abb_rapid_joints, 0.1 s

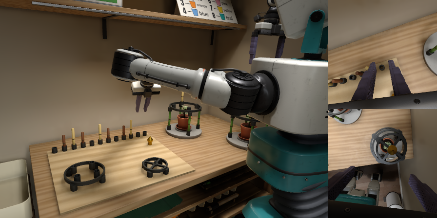R joints 140 26 -109 76 132 -106 48, 440 -160 431, 0 0 -100, 0 -100 0, 128. L joints 107 57 -111 88 -100 59 41, 630 373 169, 51 4 -86, 8 -100 0, 30. Torso joints 392. Base. Camera -413 571 483, 92 -28 -28, -28 -96 5
T_ROB_R: MoveAbsJ [140.5,26.2,-109.3,75.7,132.1,-106.1,47.8], vmax, fine, tool0;
T_ROB_R: g_MoveTo 128.0;
T_ROB_L: MoveAbsJ [106.7,57.0,-111.0,88.4,-100.1,58.7,40.5], vmax, fine, tool0;
T_ROB_L: g_MoveTo 29.8;
Set_torso [392.4];
Set_base [0.0,0.0,0.0];

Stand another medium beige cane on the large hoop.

T_ROB_L: MoveAbsJ [103.9,60.4,-111.5,87.1,-100.4,55.9,36.8], vmax, fine, tool0;
